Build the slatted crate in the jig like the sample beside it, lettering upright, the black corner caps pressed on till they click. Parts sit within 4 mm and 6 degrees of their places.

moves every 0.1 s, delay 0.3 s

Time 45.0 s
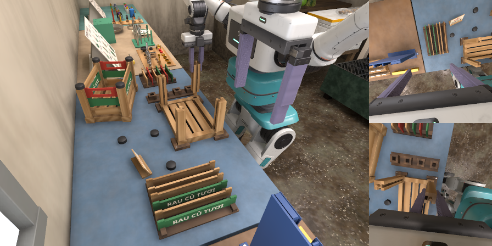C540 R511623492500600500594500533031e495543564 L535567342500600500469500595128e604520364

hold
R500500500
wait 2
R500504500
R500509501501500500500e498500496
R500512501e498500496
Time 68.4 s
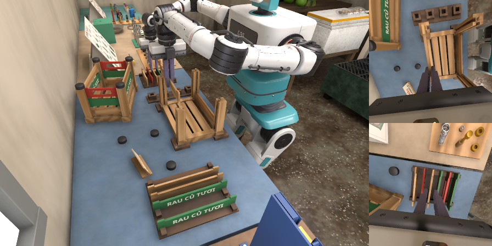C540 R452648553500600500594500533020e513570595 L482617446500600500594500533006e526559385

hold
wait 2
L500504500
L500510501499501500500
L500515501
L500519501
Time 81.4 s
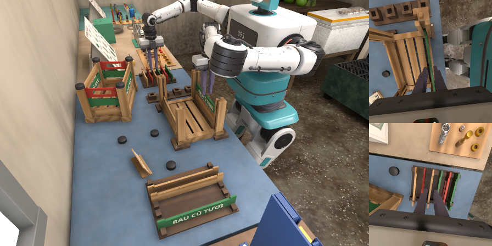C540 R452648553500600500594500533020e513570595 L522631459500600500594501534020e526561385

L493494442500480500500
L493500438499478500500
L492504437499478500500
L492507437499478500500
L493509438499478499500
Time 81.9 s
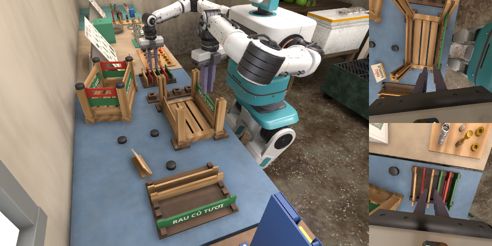C540 R452648553500600500594500533020e513570595 L519619434500600500580500560020e541555365

L492511438499478500500e541510477
L492513438499478500500
L493514439499478500500
L493515439499478500500
L492515439499479500500
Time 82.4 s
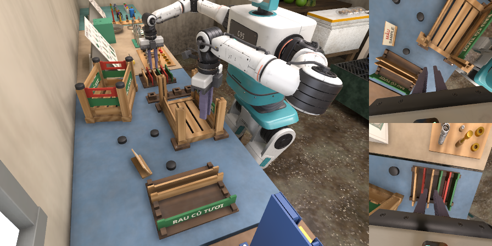C540 R452648553500600500594500533020e513570595 L516623403500600500551500586020e565563347

L492515439499479500500
L492515439499478500500
L492515439499478500500e510504498
L492515439499478501500e505502499
L492516443499480501500e501503500
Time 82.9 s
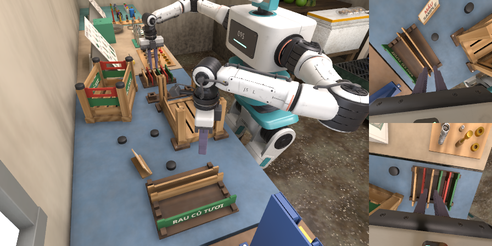C540 R452648553500600500594500533020e513570595 L512631369501600501512499599020e581570341

Re499498499 L493520451499483500500
L494522465499488501500
L495523482499493501500
L497519493
L498511498
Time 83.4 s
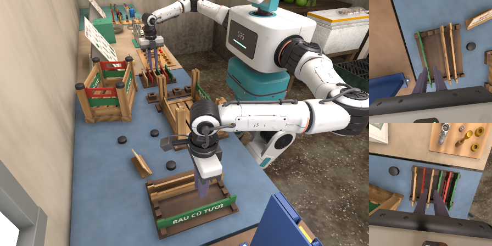C540 R452648553500600500594500533020e513570595 L508641336501600501471499596020e583572340

L499505500
hold
hold
hold
hold
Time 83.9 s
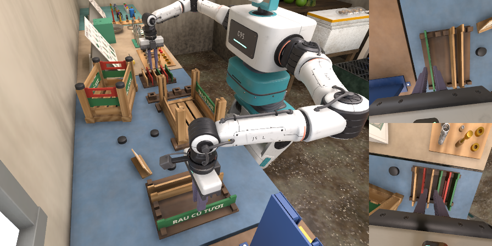C540 R452648553500600500594500533020e513570595 L507648332500600501467500594020e582574340

L500507500
L499516500499500500500
L500526500
L500531501
L500526500
L499517500
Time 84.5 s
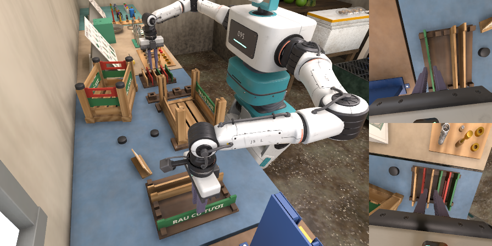C540 R452648553500600500594500533020e513570595 L507653332500600500467500594020e581575340

L500508500
hold
hold
L500500500500500500480
hold
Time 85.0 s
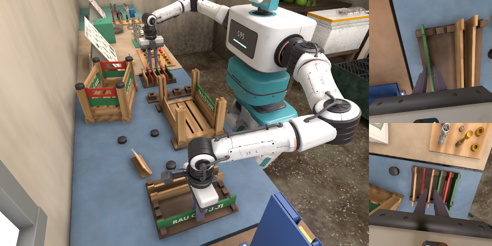C540 R452648553500600500594500533020e513570595 L507663333500600500467500594020e580579341

hold
hold
hold
hold
hold
hold
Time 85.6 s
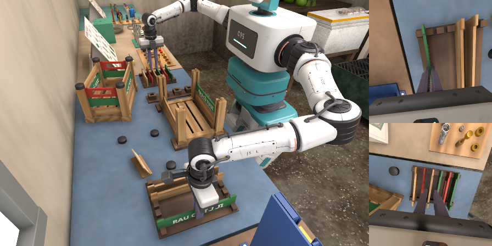C540 R452648553500600500594500533020e513570595 L507663333500600500467500594006e580579341

L500491500
L500481500
L499465501
L499451504500501500500
L497445514500505500500
L495446525501510500500e496484501
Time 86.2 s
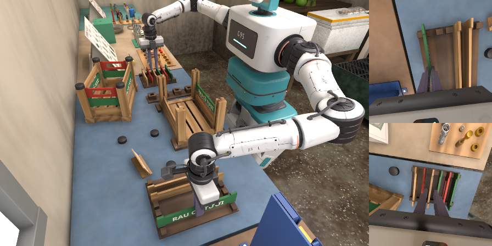C540 R452648553500600500594500533020e513570595 L507659333500600500467500594006e581578340

Re500501500 L492454538501516499500e490483503
L489465549500520499500e483485505
L487477557500522499500e480490506
L486483560501523500500e475490508
L487487561501524500500
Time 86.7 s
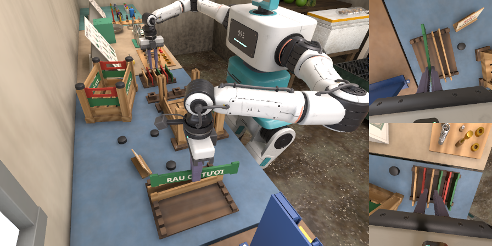C540 R452648553500600500594500534020e513569595 L505632343499600500481500598006e580570341

L487487562501525500500
L487487562500524500500
L487487561500524500500e464488520
L486486561501524500500e463488524
L486486561501524500500e464488527
